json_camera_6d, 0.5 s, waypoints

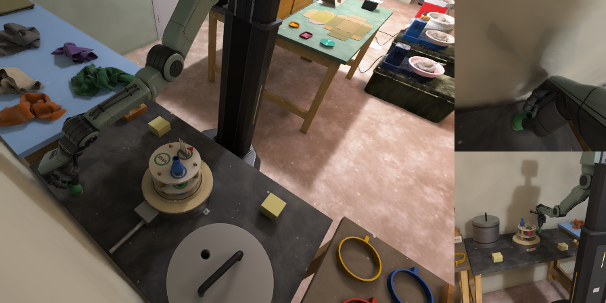R -550 107 811, -7 63 78, -99 4 -13, 14, tips 19 39 149, 31 71 151, 8 73 150, -13 49 76. Base. Camera 816, 8 -63 -78
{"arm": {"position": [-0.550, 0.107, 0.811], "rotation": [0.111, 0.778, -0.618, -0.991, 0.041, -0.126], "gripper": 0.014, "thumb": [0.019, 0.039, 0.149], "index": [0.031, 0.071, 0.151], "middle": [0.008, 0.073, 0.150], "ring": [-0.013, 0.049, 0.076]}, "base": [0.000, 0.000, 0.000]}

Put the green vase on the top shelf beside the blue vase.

{"arm": {"position": [-0.515, 0.064, 0.758], "rotation": [0.201, 0.773, -0.602, -0.977, 0.114, -0.180], "gripper": 0.000, "thumb": [0.020, 0.047, 0.147], "index": [0.030, 0.066, 0.149], "middle": [0.008, 0.071, 0.149], "ring": [-0.013, 0.050, 0.071]}, "base": [0.000, 0.000, 0.000]}
